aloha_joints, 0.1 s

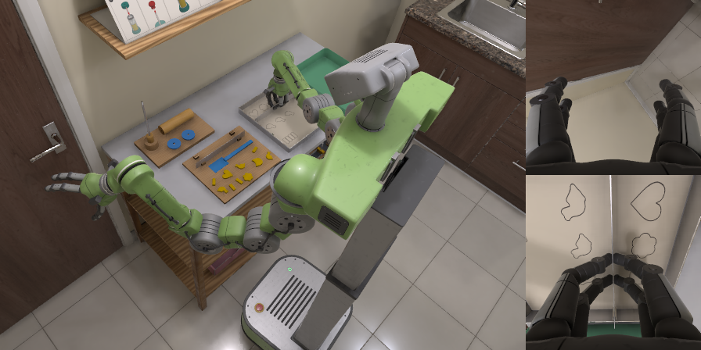R joints 29 29 33 32 38 -115 16, 567 -464 891, 0 0 -100, 99 -12 0, 0, tips 18 -6 146, 18 5 146, -18 5 146, -18 -6 146. L joints 30 22 31 99 135 127 133, 590 492 1213, 66 38 -65, -58 -29 -76, 126, tips 18 74 147, 18 -74 147, -18 -74 147, -18 74 147. Torso joints 769. Base. Camera -123 694 2190, 31 -50 -81, -79 -61 8
[0.527, 0.378, 0.538, 1.729, 2.356, 2.218, 2.315, 1.00, 0.018, 0.074, 0.147, 0.018, -0.074, 0.147, -0.018, -0.074, 0.147, -0.018, 0.074, 0.147, 0.502, 0.500, 0.573, 0.566, 0.664, -2.005, 0.280, 0.00, 0.018, -0.006, 0.146, 0.018, 0.005, 0.146, -0.018, 0.005, 0.146, -0.018, -0.006, 0.146, 0.769, 0.000, 0.000, 0.000]

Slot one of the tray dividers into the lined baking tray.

[0.527, 0.378, 0.538, 1.729, 2.356, 2.218, 2.315, 1.00, 0.018, 0.074, 0.147, 0.018, -0.074, 0.147, -0.018, -0.074, 0.147, -0.018, 0.074, 0.147, 0.502, 0.507, 0.554, 0.563, 0.653, -1.982, 0.268, 0.00, 0.018, 0.015, 0.133, 0.018, -0.025, 0.126, -0.018, -0.025, 0.127, -0.018, 0.026, 0.125, 0.769, 0.000, 0.000, 0.000]
